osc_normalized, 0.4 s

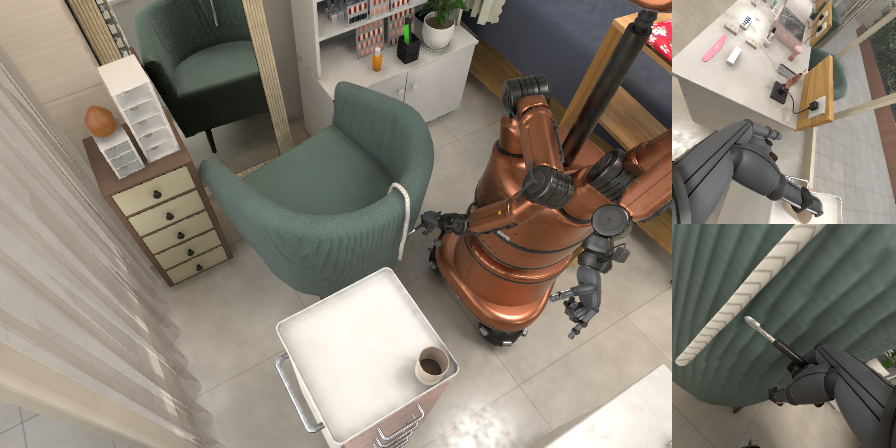R 343 -141 579, 15 -12 -98, 6 -99 13, 0, tips 12 30 105, 19 38 45, 4 37 42, -10 36 44. L 437 387 1049, 98 4 -20, 17 -71 68, 61, tips 13 11 103, 13 -89 104, 5 -36 62, -8 -34 56. Camera 1000 491 1971, -25 -49 -84, -87 49 -3

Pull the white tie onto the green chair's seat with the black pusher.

[0.103, -0.052, -0.226, -0.119, -0.072, -0.155, 0.99, 0.000, 0.000, 0.000, 0.000, 0.000, 0.000, 0.000, 0.000, 0.000, 0.000, 0.000, 0.000, 0.000, 0.000, 0.000, 0.000, 0.000, 0.000, -0.51, 0.000, 0.000, 0.000, 0.000, 0.000, 0.000, 0.000, 0.000, 0.000, 0.000, 0.000, 0.000]
